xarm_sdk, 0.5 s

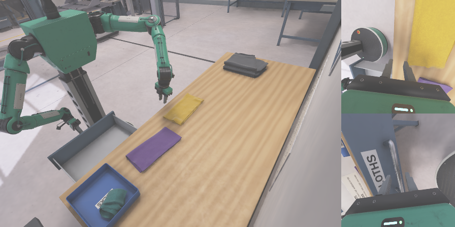R 194 -231 693, 82 1 -58, -58 1 -82, 40. L 641 198 907, -20 -3 -98, 98 -9 -20, 30. Base. Camera 1349 -467 1646, -52 53 -67, 77 63 -10
right.set_servo_cartesian([194.2, -231.3, 692.9, -125.1, 0.6, -89.8])
right.set_gripper_position(308)
left.set_servo_cartesian([640.6, 198.0, 907.2, -168.4, 2.9, 85.2])
left.set_gripper_position(234)
base.move(0.0, 0.0, 0.0)

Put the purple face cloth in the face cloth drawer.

right.set_servo_cartesian([182.4, -232.5, 701.3, -124.9, 0.5, -89.8])
left.set_servo_cartesian([640.8, 198.3, 907.2, -168.4, 2.9, 85.2])
